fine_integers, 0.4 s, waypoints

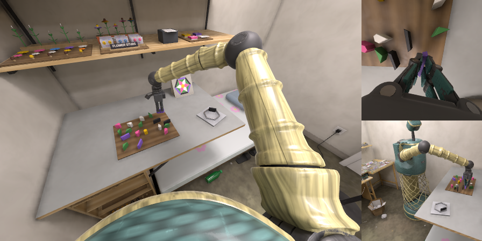R 846 11 95, 1 0 -100, 100 4 1, 9. Base. Head -10 44. Camera 131 -15 653, 71 -13 -70, -18 -98 0
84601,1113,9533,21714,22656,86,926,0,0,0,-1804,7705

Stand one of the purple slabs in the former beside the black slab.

84310,-12659,9979,19315,24723,146,654,1,0,2,-1804,7705
